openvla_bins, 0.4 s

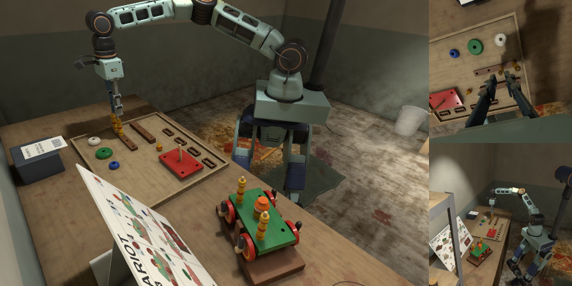R -357 -125 868, -5 83 56, -67 -44 60, 24. Base. Camera 535, 4 -82 -56

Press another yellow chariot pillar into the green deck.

127 130 130 128 128 128 44 128 128 128
